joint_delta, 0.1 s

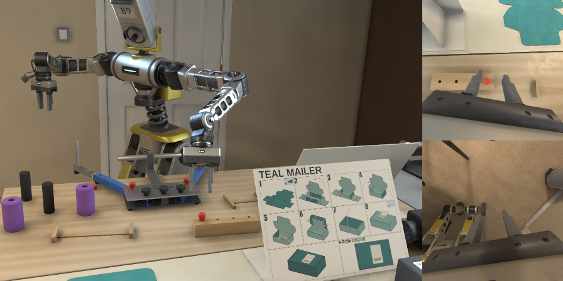R joints 58 74 -48 125 89 -104 33, 340 -310 213, 0 0 -100, 25 -97 0, 43. L joints 63 95 -80 81 71 -45 43, 397 691 149, 41 40 -82, 70 -72 0, 43. Torso joints 419. Base. Camera 1321 1546 670, -72 -64 -28, -67 74 4

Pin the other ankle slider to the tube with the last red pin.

L486498486497497526511500 B500500500
